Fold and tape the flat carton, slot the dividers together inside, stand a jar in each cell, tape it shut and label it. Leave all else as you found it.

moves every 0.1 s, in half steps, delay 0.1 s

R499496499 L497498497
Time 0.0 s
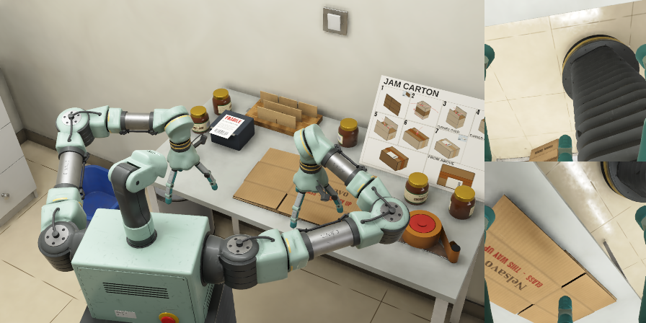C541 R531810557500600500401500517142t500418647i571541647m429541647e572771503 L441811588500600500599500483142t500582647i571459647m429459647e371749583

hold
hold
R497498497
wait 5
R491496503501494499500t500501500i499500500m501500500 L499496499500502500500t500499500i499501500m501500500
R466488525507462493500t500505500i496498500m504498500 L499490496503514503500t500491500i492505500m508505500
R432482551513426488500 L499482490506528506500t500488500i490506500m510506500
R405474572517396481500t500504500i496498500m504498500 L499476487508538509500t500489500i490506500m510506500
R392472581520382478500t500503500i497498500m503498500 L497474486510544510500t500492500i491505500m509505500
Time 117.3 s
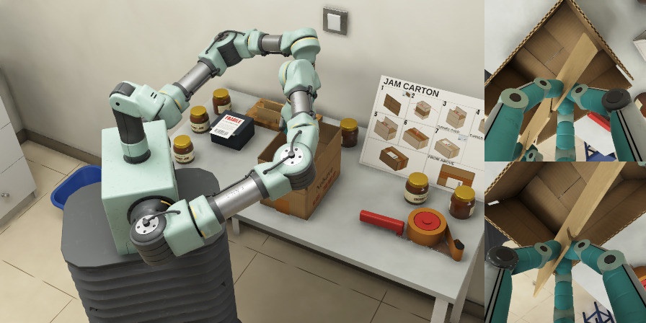C541 R526779596502599512598500478000t500487644i505500645m496500646e518739521 L533778626500600500569500572000t500506645i508495647m495498646e475739662

Lt500502500i502499500m498499500
Lt500502500i502498500m498498500
Lt500503499i502498499m497498499
Lt500509500i508496499m491494500
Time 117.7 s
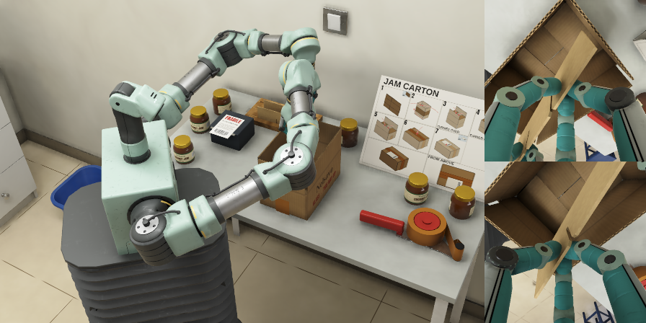C541 R526779596502599512598500478000t500488644i505500645m496500646e518739521 L533778626500600500569500572005t500509646i511493647m492496646e475739662

Lt500510500i508496499
Lt500508501i505498500m493495501
hold
R497498497 L497492500t500504501i502499501m496497501
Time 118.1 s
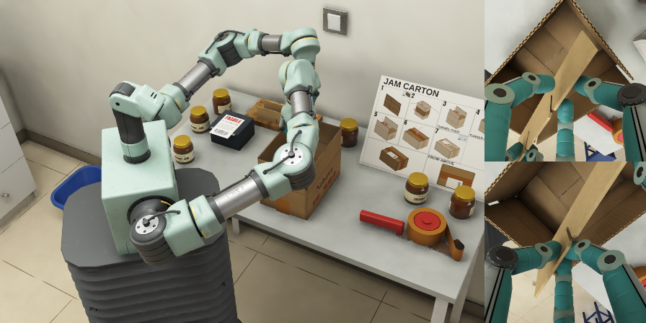C541 R526779596502599512598500478000t500488644i505500645m496500646e518739521 L533778626500600500569500572023t500519646i518490646m484491646e475739662

R493504498497504500500 L501466513
R490516501497506500500 L502442531500502500500t500503500i502499500m497498500
R490552501 L489444566499510499500
R492590500497504500500 L471466600497522497500
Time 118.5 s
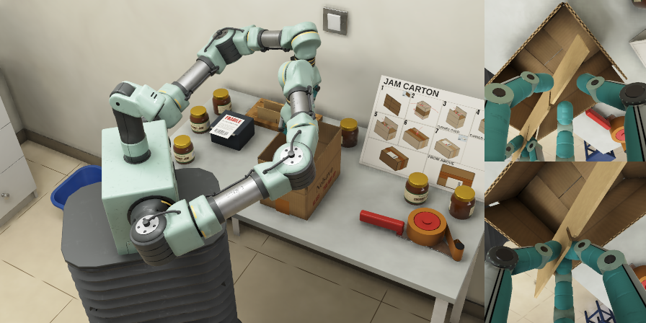C541 R526780596502599511597500477000t500488644i505500645m496500646e517739522 L533773629500600500570500572029t500523647i519489647m481489647e475737661

R494620500 L455492626494530494500
R494634500500504500500 L449508640494536494500
R494638500500510500500e513610496 L450518639493536496500
R490638498500516500500 L458528635493532496500
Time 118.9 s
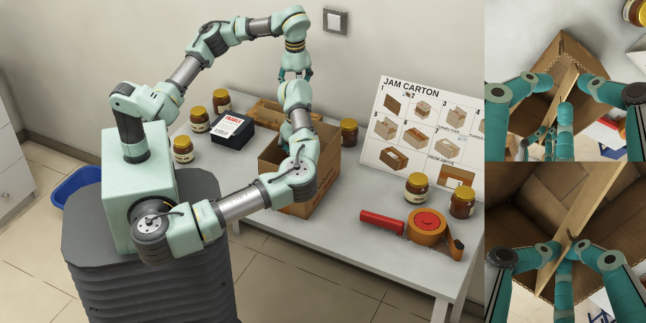C541 R525798596503600510597500475000t500488644i505500645m496500646e520750521 L527772648502600497580500560030t500523646i520489646m480488646e464735669

R484624498500524500500 L469544627496510496500
R480608502501532499500 L479560623499486496500
R477588505501538499500 L489578619501466499500
R477572505501538499500 L496588614500456500500
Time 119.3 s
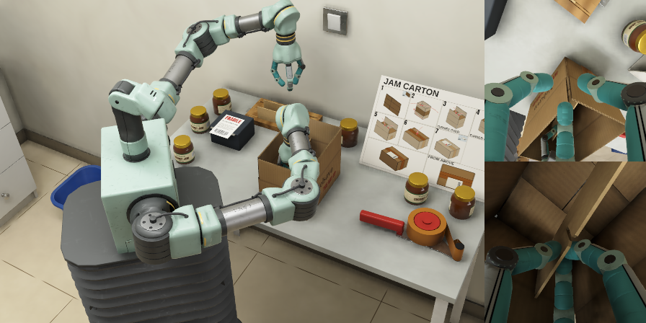C541 R523818597504600509593500462000t500488644i505500645m496500646e520765521 L523779668504600494583500556030t500523646i520489646m480488646e453739676

R483554502500530500500 L502596612501452501500
R489540500 L505598609500452500500
R496524498 L506600608503452500500
L505596603501454499500
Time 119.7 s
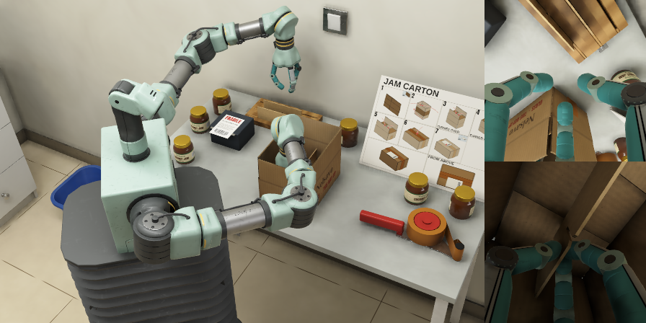C541 R521827597505599508586500449000t500488644i505500645m496500646e519773522 L523794686505600494566501575030t500523646i520489646m480488646e451747679

L503570575503466500500
L501538544501480499500
hold
L499500501
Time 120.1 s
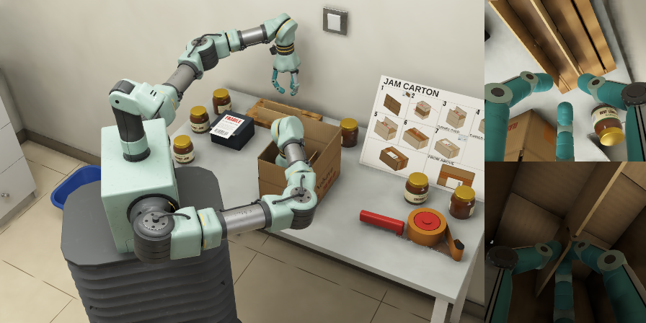C541 R521828598505600508586500448000t500488644i505500645m496500646e519774522 L524805698506600496552501585030t500523646i520489646m480488646e453753679

hold
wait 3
R497496500
hold
hold
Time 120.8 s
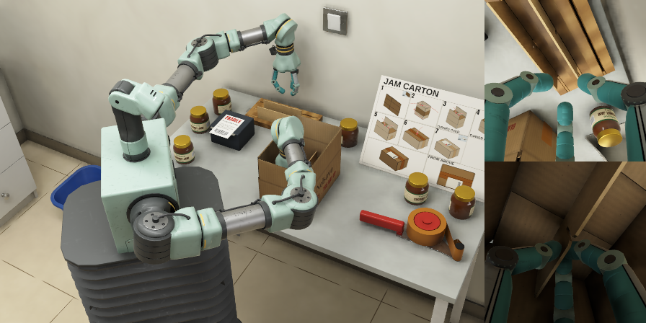C541 R521828598505600508586500448000t500488644i505500645m496500646e519774522 L524806698506600496552500586030t500523646i520489646m480488646e453753679

hold
L497532497
L496568496t500497500i498501500m502502500
L496594496t500492497i490506496m510506496
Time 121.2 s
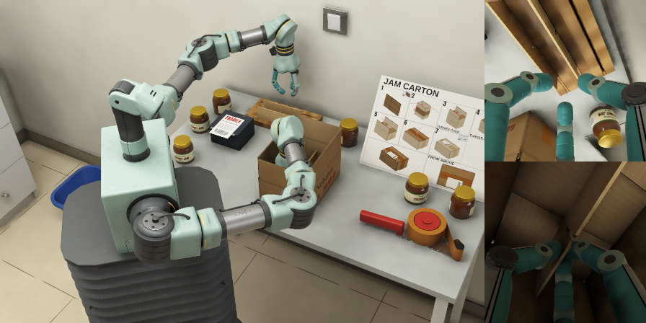C541 R521828598505599508586500448000t500488644i505500645m496500646e519774522 L524807698506600496552500586030t500523646i520489646m480488646e453754679

L497594497t500497500i498501500m502501500
L496582498t500491496i488507494m512507494
L497566497t500501502i501500502m499499502
L497544497t500498502i499501502m501500502
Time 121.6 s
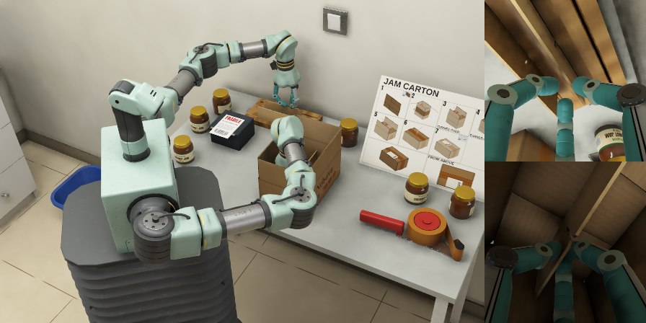C541 R521828598505600508586500448000t500488644i505500645m496500646e519774522 L524822698506600496552500586012t500515644i512493644m488493644e453761680

Li502499503m498499503
Lt500496500i498501501m502501501
Lt500494500i496502500m504502500
Li496502500m504502500
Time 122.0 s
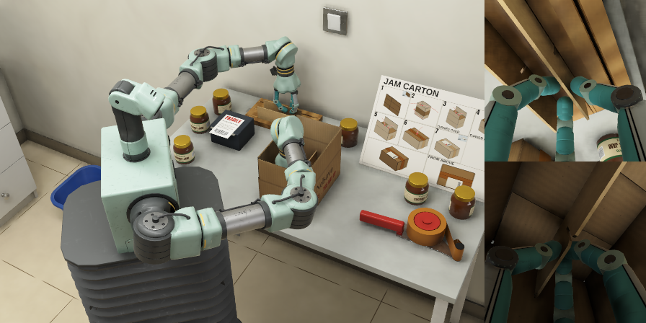C541 R521828598505600508586500448000t500488644i505500645m496500646e519774522 L524827698506600496552500586012t500514647i512493646m488493646e453764679

Lt500495500i496502500m504502500
Lt500500499i496503500m504503500
Li500500499m504503500
Lm505503500
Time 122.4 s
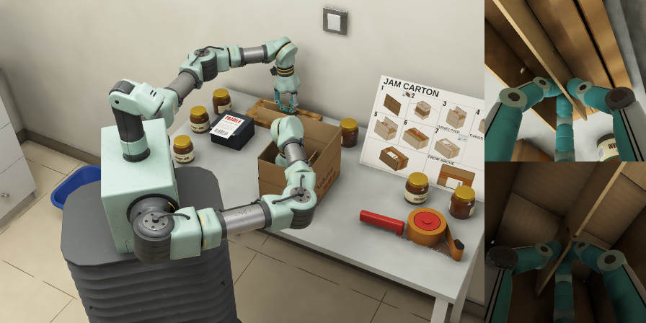C541 R521828598505600508586500448000t500488644i505500645m496500646e519774522 L524827698506600496552500586005t500511647i509495647m491494647e453764679

Lt500497499i496502498m503502498
Lt500484492i481511488m517510487
Lt500473483i469518474m528518473
Lt500469477i465521464m534521463
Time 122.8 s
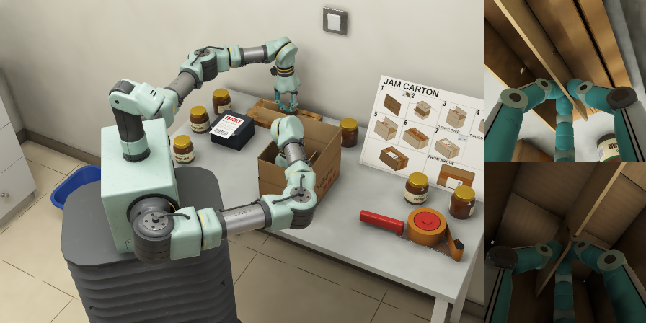C541 R521828598505600508586500448000t500488644i505500645m496500646e519774522 L524827698506600496552500586000t500510646i506496645m495496646e453764679

L497488497t500471478i466520465
L497450497
L499406496i467520466m533520465
L502370484t500472479
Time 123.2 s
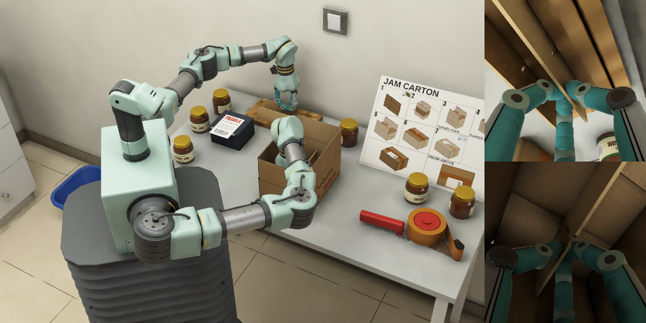C541 R521828598505600508586500448000t500488644i505500645m496500646e519774522 L524824698506600496552500586000t500509645i505496644m495496645e452763680

L503358469
L508362445
L513368427
L513374413
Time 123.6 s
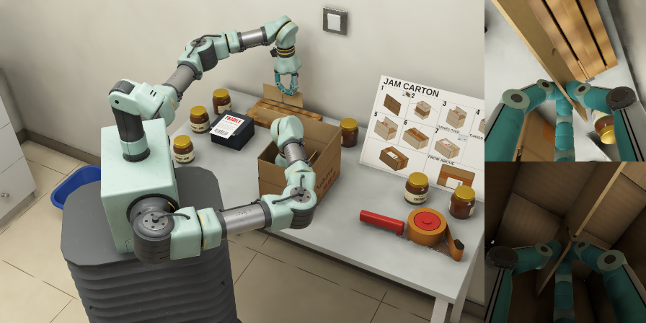C541 R521828598505600508586500448000t500488644i505500645m496500646e519774522 L525803693506600496552500586000t500509645i505496644m495496645e453754679

L515378403
L513390396
L515404389
L517424379500506500500
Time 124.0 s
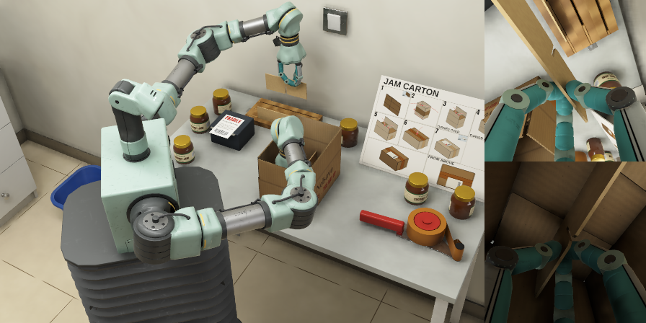C541 R521828598505600508586500448000t500488644i505500645m496500646e519774522 L528785679506600496552500586000t500509645i505496644m495496645e455745677

L518444369500512500500
L520466359500518500500
L521482352499520501500
L520492348499520501500
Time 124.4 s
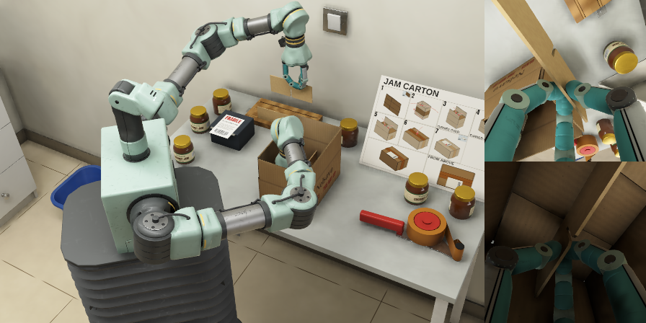C541 R521828598505600508586500448000t500488644i505500645m496500646e519774522 L531777659506600496557500582000t500509645i505496644m495496645e460739673

L520496345499518501500
L520498345500518500500
L520498345500520500500
L520498345500520500500
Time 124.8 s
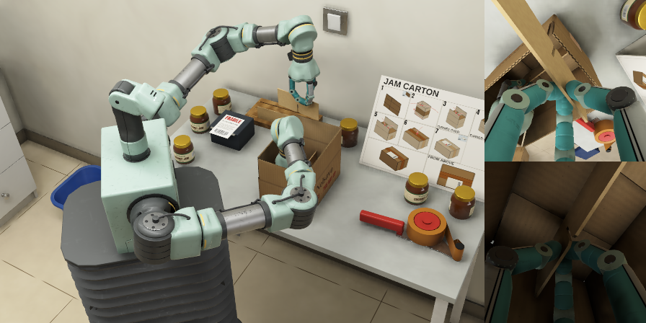C541 R521828598505600508586500448000t500488644i505500645m496500646e519774522 L535777636505600496565500576000t500509645i505496644m495496645e469738667

L519498352499518499500
L514496390499514499500
L507498435
hold
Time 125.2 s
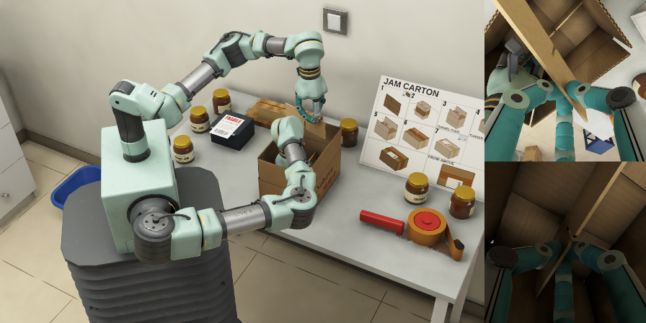C541 R521828598505600508586500448000t500488644i505500645m496500646e519774522 L538777615505600495572500570000t500509645i505496644m495496645e480738658

hold
hold
hold
L499540496
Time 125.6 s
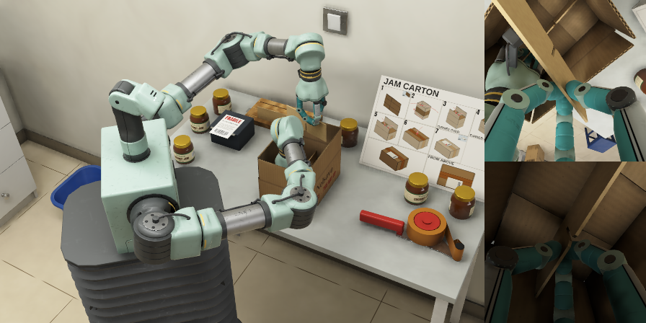C541 R521828598505600508586500448000t500488644i505500645m496500646e519774523 L538777613505600495572500569000t500509645i505496644m495496645e481738656

L497584497
L496626498
L496638498
L496632498500496500500e501596513
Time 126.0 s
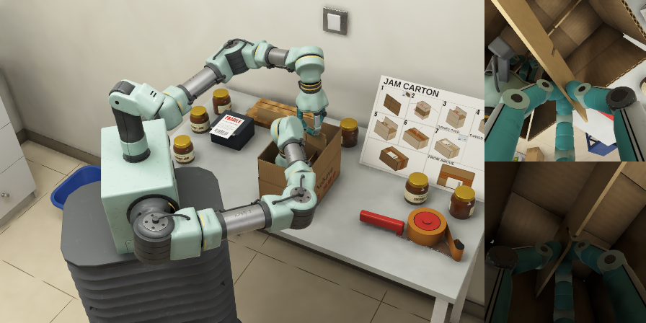C541 R521828598505599508586500448000t500488644i505500645m496500646e519774523 L538789613505600495572500569000t500509645i505496644m495496645e481745658

L499618499500492500500e504590507
L500598500500486500500
L501578501500482500500
L500550500500484500500
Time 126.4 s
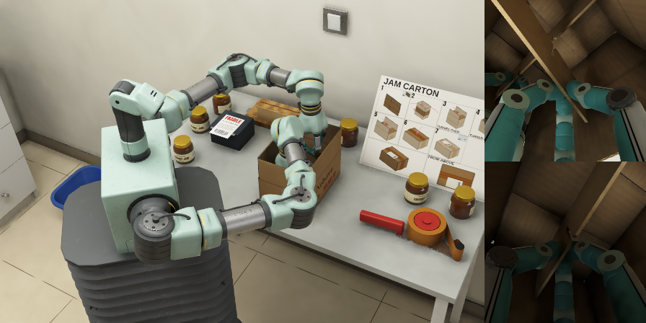C541 R521827598505599508586500448000t500488644i505500645m496500646e519774523 L538808614505600495569500572000t500509645i505496644m495496645e481758660

hold
L499508499
hold
hold
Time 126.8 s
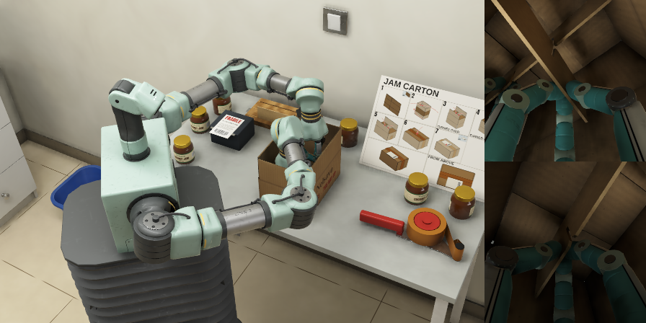C541 R521828598505600508586500448000t500488644i505500645m496500646e519774522 L539813614505600495565501576000t500509645i505496644m495496645e481763660

hold
L500508500501490499500
L503520503501478499500
L503530503500472500500
L503534503500474500500
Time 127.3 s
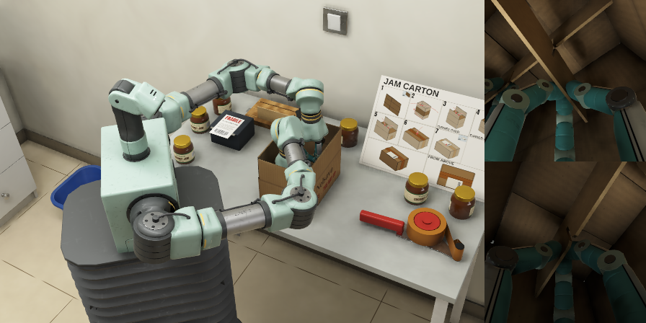C541 R521828598505600508586500448000t500488644i505500645m496500646e519774522 L539814614505600496562500579000t500509645i505496644m495496645e481764660

L501534501
L500532500
L499532499500496500500
L499532499
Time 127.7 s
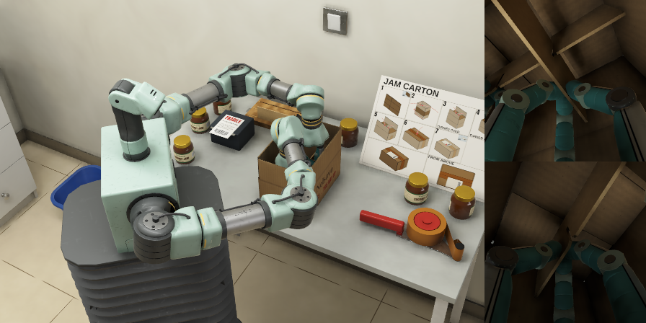C541 R521828598505600508586500448000t500488644i505500645m496500646e519774522 L539820615505600496553500585000t500509645i505496644m495496645e481768660

L499534499
L497532497
L497522497
hold
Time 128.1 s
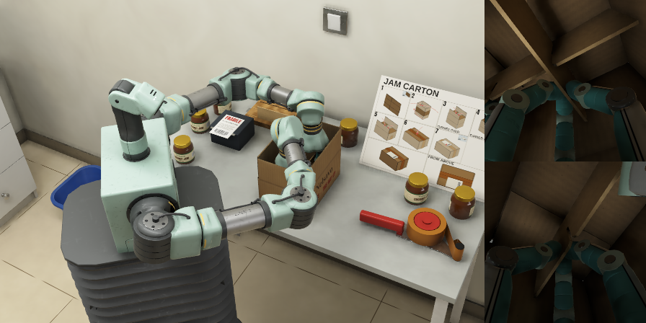C541 R521828598505600508586500448000t500488644i505500645m496500646e519774522 L540826615505600496552500585000t500509645i505496644m495496645e480772660

hold
hold
Rt500514493i479489485m522489484 Lt500484491i481512486m519512485
Rt500501500i499500500m501500500 L499500499t500499500i499500500m501500500
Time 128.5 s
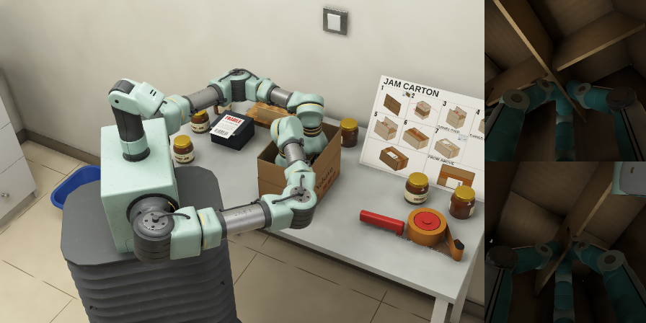C541 R521828598505600508586500448000t500488644i505501645m496500646e519774522 L539827615506600496552500585000t500509645i505496644m495496645e480772660

Rt500499500i501501500m499501500 Lt500502500i501499500m499499500
Rt500498499i502501499m498501499 Lt500502500i502499500m498499500
Rt500497499i502501499m498501499 Lt500502499
hold
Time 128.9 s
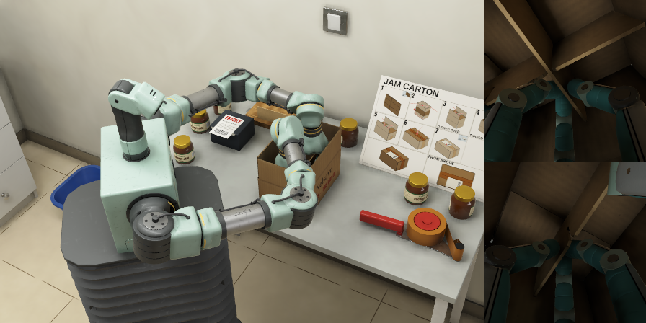C541 R521828598505599508586500448004t500485645i508502646m494502646e519774523 L539827615506600496552500585004t500512646i507494645m493494646e480773660

Ri501500500
Rt500499501i504503500m496503500
R499478499i505504500m493505500 L497476497
R499442499t500501502i505505501 L499442499
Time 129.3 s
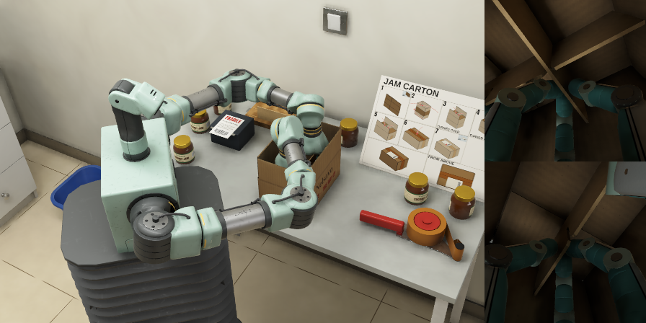C541 R521828598505599508586500448009t500483645i510504646m491503646e519774523 L539827615505600496552500585005t500513645i508494645m492494646e480773660

R499408499m496504501 L499408499
R497386497 L497386497
R497378497 L497378497
R497376497e498420504 L497376497
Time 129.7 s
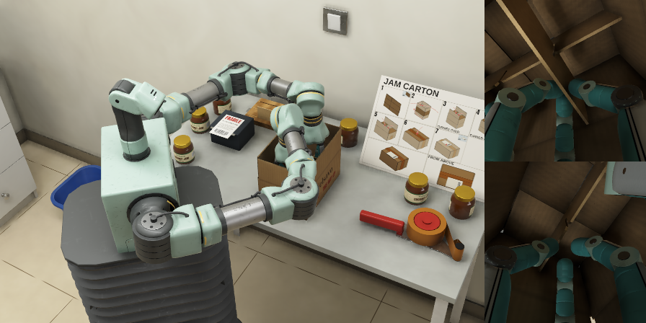C541 R521815598506599509586500448016t500484646i514508646m486508647e520766523 L540815615506600496552500585005t500513645i508495645m492494646e481766660

R497376497e494420511 L497376497
R497378497 L497376497
R499378484500508500500t500491500i508505500m492504500 L498392516
R502380459500526500500t500488500i510506500m490506500 L499420548
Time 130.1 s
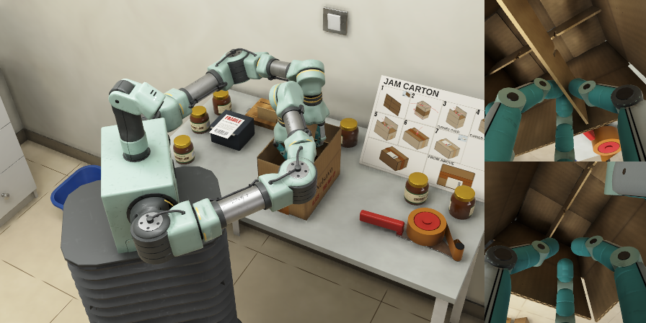C541 R521796598505599509586500448016t500484646i514508646m486508647e519753524 L540796615506600496552500585005t500513645i508495645m492494646e482754659

R503390431499542501500 L494448578t500509501i509495500m490495500
R502404407497552503500 L485462594t500511501i512494501m489494500
R497428390498556504500e519466416 L471464597t500510501i513494501m489495501
R491450375498558504500e523488400 L456462592t500504501i507497501
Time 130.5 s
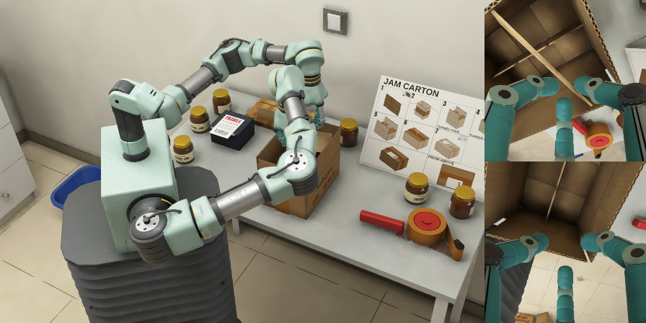C541 R522780588506600507573500432039t500472646i523513646m477514647e520741518 L539787626506600496552501585022t500521646i515490645m485490646e478747662

R486470364500558503500e525504390 L446458588
R483480355498560504500e521508386 L440458585
R482486354498558504500e515508377 L437458585
R482488354498558504500e507502374 L437460585
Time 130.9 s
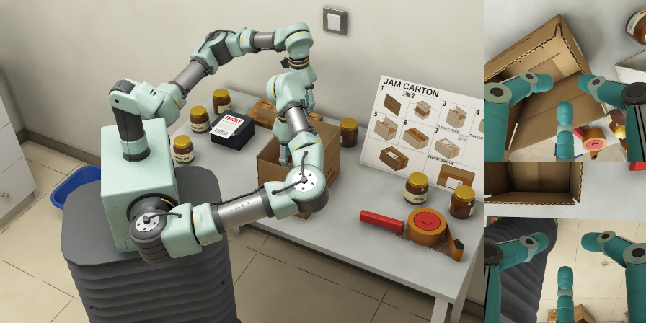C541 R520775568506600505548501412039t500472646i524514647m476514647e523740501 L531781641506600496552501585030t500523647i520489646m481489647e467743670

R482488354498558504500e500502370 L440468585
R482488354498558504500e490494365 L447478584
R482488354498558504500e482492365 L456494581
R480486352498558504500e476500365 L463512580
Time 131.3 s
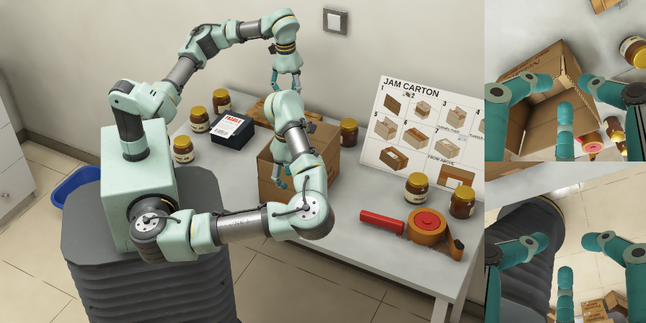C541 R518773545505600503519502402039t500472646i524514647m476514647e524740481 L522777654506600496552501585030t500523647i520489646m481489647e456741676

R480486352498558504500e466498364 L473530579
R482486354500558506500e455496360 L481548579
R482488354498558504500e446496363 L490564576
R480488355498558504500e435494363 L494572575
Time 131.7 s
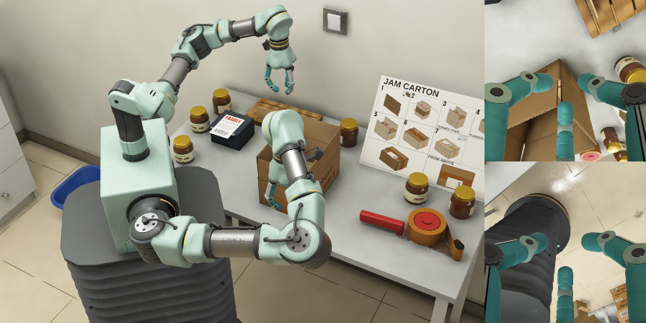C541 R515771523504600502488502401039t500472646i524514647m476514647e519739460 L518782667506600496552501585030t500523647i520489646m481489647e449743679

R480488355498558504500e424494365 L496580573
R480488355498558504500 L497580575
R482488354500558506500 L497582575
R480488355500558506500 L498582574
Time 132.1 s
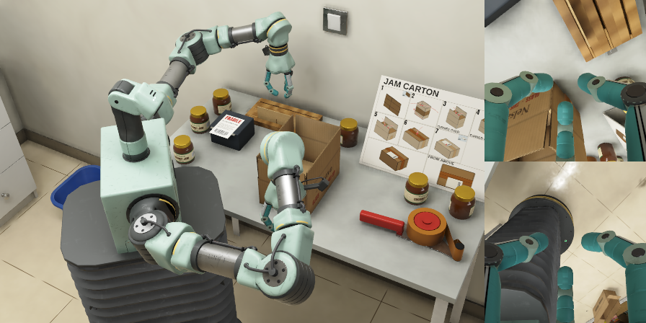C541 R513770500502600500458501409039t500472646i524514647m476514647e508738439 L518795679505600496552501585030t500523647i520489646m481489647e446749682

R483490378500550503500e406500402 L499568562
R486494419e436498439 L498544541
R492496460e467494471
hold
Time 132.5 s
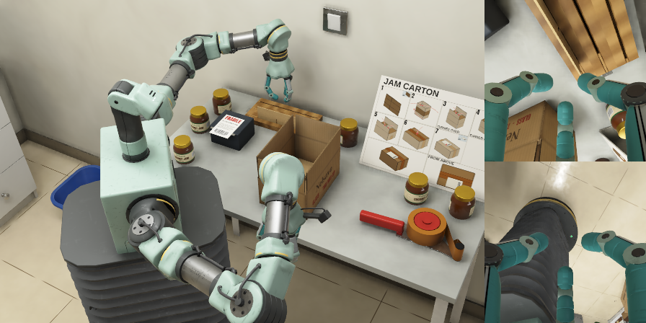C541 R510769483500600500437500423039t500472646i524514647m476514647e493739422 L518805688505600496552501585030t500523647i520489646m481489647e445754682

hold
R499498499 L499498499
hold
L499476487t500497499i498501499m503502499
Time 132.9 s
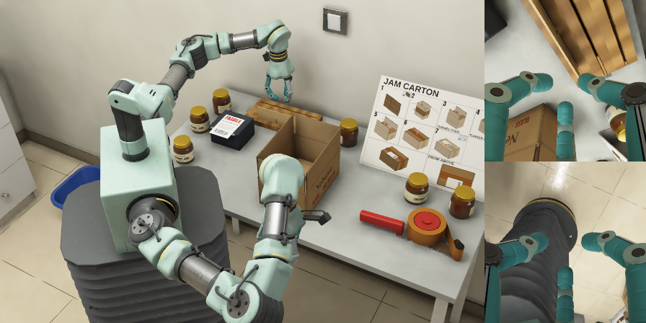C541 R510769482500600500436500423039t500472646i524514647m476514647e492738421 L518806688506600496552501585030t500523647i520489646m481489647e445754682

L499440470t500490496i489506495m512507494
L502410448t500496499i497502499m504502498
L504396429t500491496i489507495m512507494
L507404412501498501500t500504502i504497503m494496503
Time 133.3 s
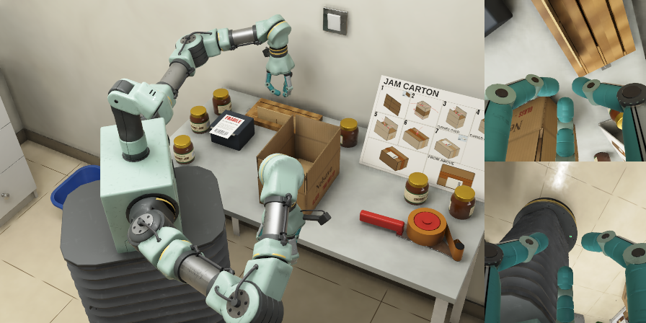C541 R510769482500600500436500423039t500472646i524514647m476514647e492738421 L518797684506600496552500585016t500517645i514492644m488493643e445752682

L511418398503498503500
L515434383503498506500i507496504
L518446374503500506500
L520456370503500506500
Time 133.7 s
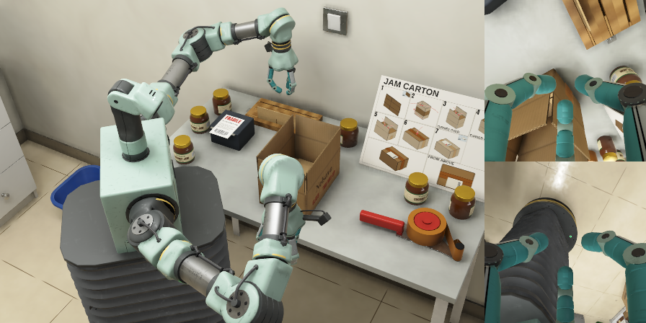C541 R510769482500600500436500423039t500472646i524514647m476514647e492738421 L521785668504600497551500586024t500520646i517490646m483490646e449745680

L521462369503500506500
L523470368504500507500
L525482368503500511500
L530498369503500514500
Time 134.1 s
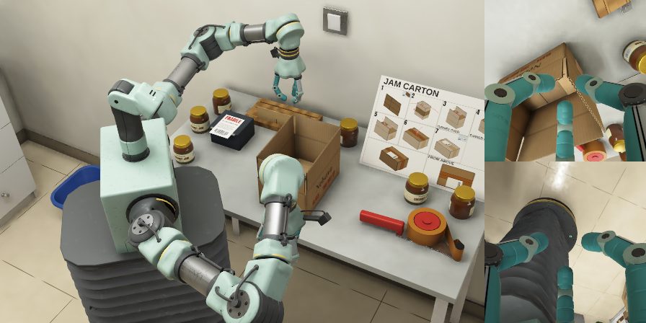C541 R510769482500600500436500423039t500472646i524514647m476514647e492738421 L524780648501600500551500586025t500521646i518490647m482489646e459741674

L532514372501500518500
L535526372501500521500
L535534372501500521500
L530532393501500518500e587520417
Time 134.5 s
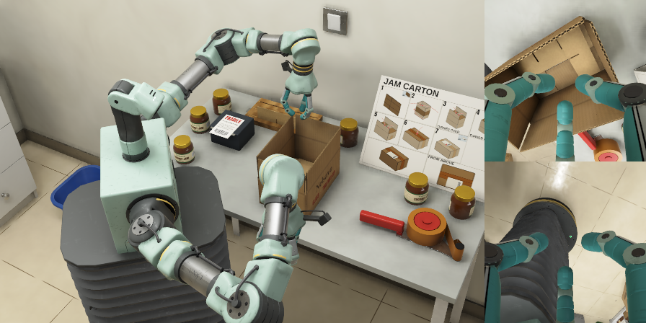C541 R510769482500600500436500423039t500472646i524514647m476514647e492738421 L529782628491600501551504586025t500521646i518490647m482489646e473739664

L518522430e558520442
Le526510469
hold
hold
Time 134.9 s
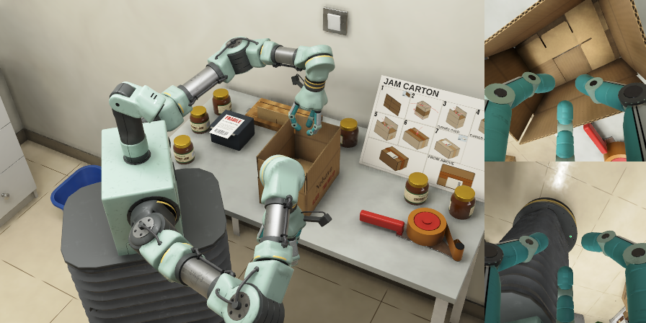C541 R510769481500600500436500423039t500472646i524514647m476514647e492739421 L533785617484599501551507586025t500521646i518490647m482489646e483741654

hold
hold
L493542507499506501500
L488584514498512504500
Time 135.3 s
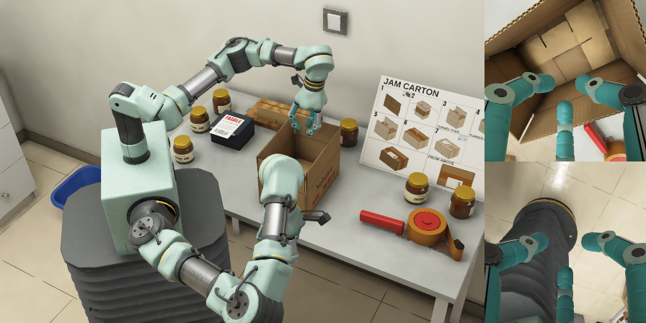C541 R510769482500600500436500423039t500472646i524514647m476514647e492739421 L533785617484599501551507586025t500521646i518490647m482489646e483741654

L484622521497516506500
L484634524497516506500
L485640522497516506500
L487640518497512503500
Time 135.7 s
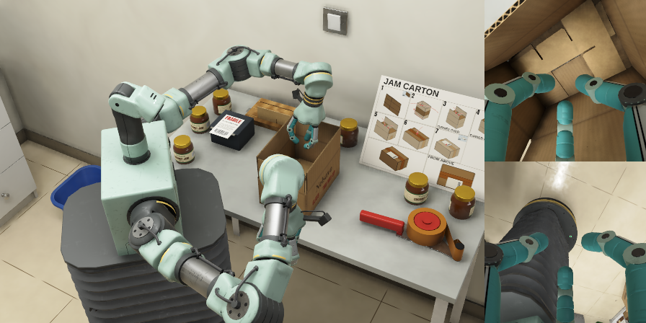C541 R510769482500600500436500423039t500472646i524514647m476514647e492739421 L531803620482598501557510582025t500521646i518490647m482489646e483750657

L491642511499508501500e497598506
L496638507e497598500
L497618506
L498592504
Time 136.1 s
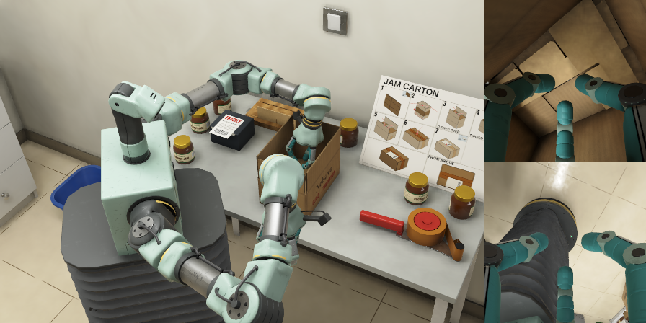C541 R510769482500600500436500423039t500472646i524514647m476514647e492739421 L530825622480598501560511579025t500521646i518490647m482489646e482764659

L499562501
L497540500
hold
L497508500
